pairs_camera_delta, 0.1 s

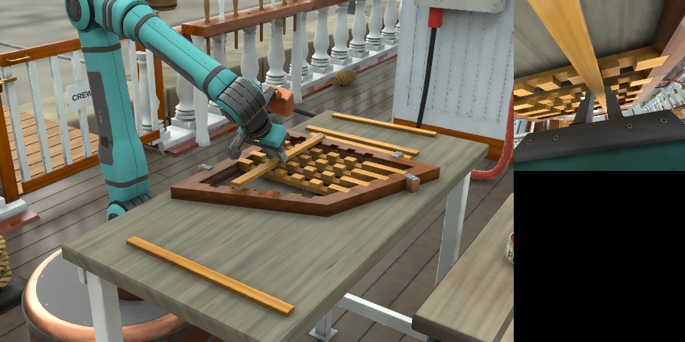R 50 -34 1470, 38 51 77, -80 -24 55, 21. Camera 625, -1 -91 -41

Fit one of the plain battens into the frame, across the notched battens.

position x=+0 y=+1 z=+1 rotation rx=+0.0 ry=+0.1 rz=+0.0 grip=-10
